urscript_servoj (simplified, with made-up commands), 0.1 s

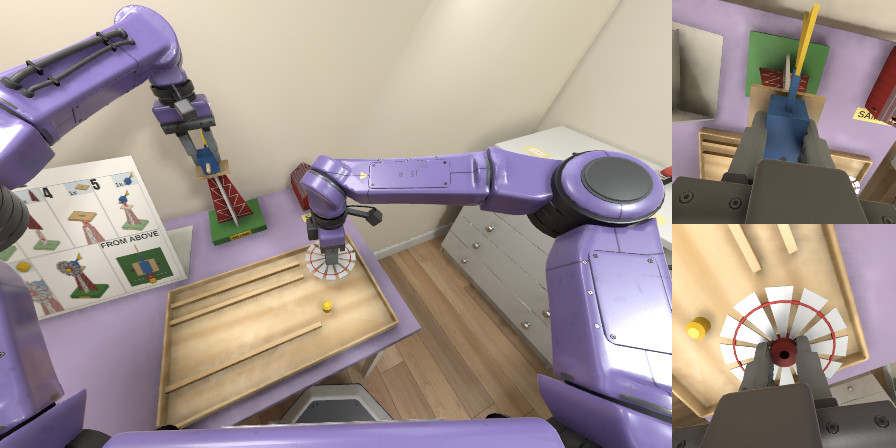R joints 115 19 75 102 83 96 132, 430 2 74, 0 0 -100, 99 12 0, 25. L joints 130 29 53 55 -12 -122 83, 605 288 230, 0 -1 -100, 39 -92 0, 33. Torso joints 581. Base. Camera 129 -2 516, 67 -2 -74, -3 -100 0
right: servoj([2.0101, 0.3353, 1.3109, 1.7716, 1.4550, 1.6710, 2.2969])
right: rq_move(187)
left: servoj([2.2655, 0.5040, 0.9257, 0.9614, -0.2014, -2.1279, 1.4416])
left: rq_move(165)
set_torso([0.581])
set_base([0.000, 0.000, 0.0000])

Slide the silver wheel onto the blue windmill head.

right: servoj([2.0386, 0.3036, 1.3180, 1.7842, 1.4092, 1.6436, 2.3274])
right: rq_move(255)
left: servoj([2.2642, 0.5053, 0.9256, 0.9616, -0.2009, -2.1278, 1.4406])
left: rq_move(192)
set_base([0.000, 0.000, 0.0003])
